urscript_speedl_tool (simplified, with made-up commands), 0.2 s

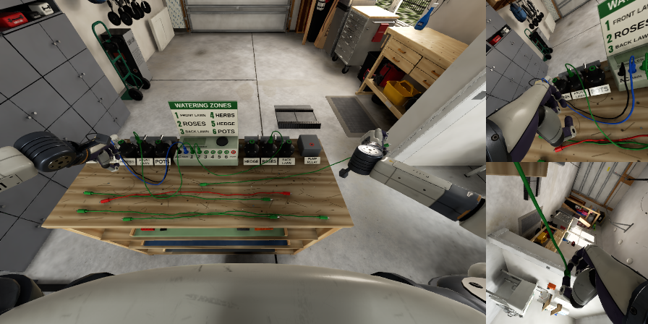R 541 459 421, 96 28 8, -9 0 100, 3, tips 17 34 106, 18 59 108, 7 45 62, -10 43 55, -22 42 51. L -451 473 350, 10 99 4, 37 0 -93, 10, tips 17 -29 106, 17 -65 108, 6 -43 74, -10 -40 66, -22 -39 59. Base. Head 0 53. Camera 1522, 0 80 60, 100 0 0

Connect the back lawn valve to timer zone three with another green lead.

right: speedl(in_tool([0.000, 0.000, 0.000, 0.00, 0.00, 0.00]), a=5)
right: rq_move(255)
right: set_thumb([0.000, 0.000, 0.000])
right: set_index([0.000, 0.000, 0.000])
right: set_middle([0.000, 0.000, 0.000])
right: set_ring([0.000, 0.000, 0.000])
right: set_little([0.000, 0.000, 0.000])
left: speedl(in_tool([0.028, 0.012, 0.006, 0.01, -0.09, 0.02]), a=5)
left: rq_move(230)
left: set_thumb([0.000, 0.000, 0.000])
left: set_index([0.000, 0.000, 0.000])
left: set_middle([0.000, 0.000, 0.000])
left: set_ring([0.000, 0.000, 0.000])
left: set_little([0.000, 0.000, 0.000])
set_base([0.000, 0.000, 0.00])
set_head([0.00, 0.00])
